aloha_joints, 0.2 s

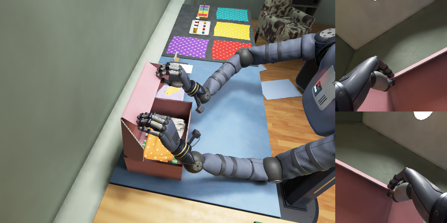R joints 64 15 -84 73 -78 -65 128, 712 15 1082, 97 21 9, -9 0 100, 6, tips 14 36 125, 19 56 124, 6 59 125, -12 58 121, -28 56 109. L joints 29 -2 14 82 -48 32 51, 712 236 1084, 98 -20 10, 10 0 -99, 7, tips 13 -36 124, 16 -56 126, 3 -60 128, -12 -58 122, -27 -50 109. Torso joints 652. Base. Camera 551 648 1588, 14 -66 -73, -98 -19 -1
[0.510, -0.037, 0.249, 1.430, -0.837, 0.565, 0.898, 0.07, 0.013, -0.036, 0.124, 0.016, -0.056, 0.126, 0.003, -0.060, 0.128, -0.012, -0.058, 0.122, -0.027, -0.050, 0.109, 1.121, 0.263, -1.474, 1.279, -1.362, -1.139, 2.226, 0.06, 0.014, 0.036, 0.125, 0.019, 0.056, 0.124, 0.006, 0.059, 0.125, -0.012, 0.058, 0.121, -0.028, 0.056, 0.109, 0.652, 0.000, 0.000, 0.000]

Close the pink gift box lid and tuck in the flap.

[0.504, -0.029, 0.239, 1.416, -0.820, 0.553, 0.894, 0.12, 0.014, -0.032, 0.124, 0.016, -0.060, 0.125, 0.003, -0.063, 0.126, -0.011, -0.061, 0.121, -0.028, -0.058, 0.110, 1.116, 0.259, -1.474, 1.270, -1.354, -1.135, 2.230, 0.12, 0.015, 0.032, 0.124, 0.020, 0.061, 0.124, 0.006, 0.063, 0.124, -0.012, 0.063, 0.121, -0.028, 0.064, 0.109, 0.652, 0.000, 0.000, 0.000]
